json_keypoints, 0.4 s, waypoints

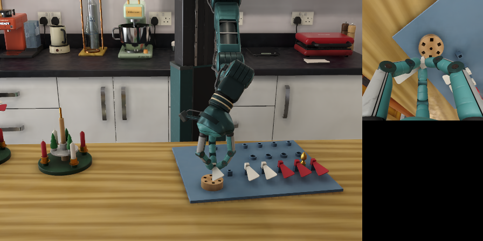R 586 -301 91, 0 0 -100, -20 98 0, 10, tips 0 -13 151, 12 7 151, -11 7 152. Base. Camera 1501 -803 600, -86 38 -35, 40 92 1
{"arm": {"points": [586.3, -300.5, 210.5, 589.4, -315.5, 90.5, 583.5, -286.0, 90.5], "thumb": [0.0, -13.4, 151.2], "index": [11.7, 6.8, 151.4], "middle": [-11.3, 6.5, 151.5]}, "base": [0.0, 0.0, 0.000]}

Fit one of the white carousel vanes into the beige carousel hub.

{"arm": {"points": [586.5, -300.6, 184.5, 588.5, -310.5, 64.5, 584.5, -290.9, 64.5], "thumb": [0.0, -4.3, 146.4], "index": [-0.3, -1.3, 144.3], "middle": [0.9, -0.6, 144.5]}}
